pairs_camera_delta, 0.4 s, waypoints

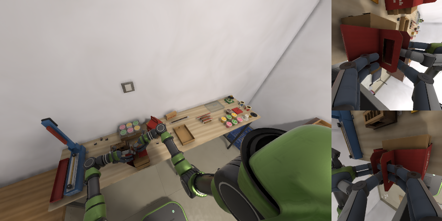R -206 281 794, -56 73 39, 73 22 65, 0, tips 0 -6 145, 12 7 147, -12 7 146. L -234 315 776, 76 18 63, 52 -74 -42, 34, tips 0 26 145, 12 -25 146, -12 -24 146. Base. Camera 1762, 0 -71 -70

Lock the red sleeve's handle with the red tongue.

R: position x=-10 y=+6 z=+0 rotation rx=+1.0 ry=+1.5 rz=-1.5 grip=+1 thumb thumb_x=+0 thumb_y=+16 thumb_z=-8 index index_x=+0 index_y=-14 index_z=-6 middle middle_x=+0 middle_y=-12 middle_z=-6 | L: position x=+1 y=+4 z=+5 rotation rx=-0.1 ry=+0.1 rz=+0.0 grip=+6 thumb thumb_x=+0 thumb_y=+2 thumb_z=+0 index index_x=+0 index_y=-7 index_z=+1 middle middle_x=+0 middle_y=-2 middle_z=+0 | base forward=+0 left=+0 turn_left=+0.0
